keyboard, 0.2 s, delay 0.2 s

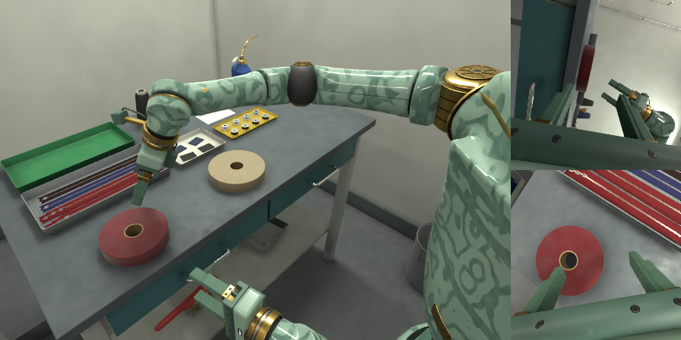R -247 446 537, -43 90 -2, -3 1 100, 90. L -102 516 330, -83 -1 56, 0 -100 -1, 60. Camera 556, 0 61 80, 100 0 0

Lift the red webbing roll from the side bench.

R> a8 f13
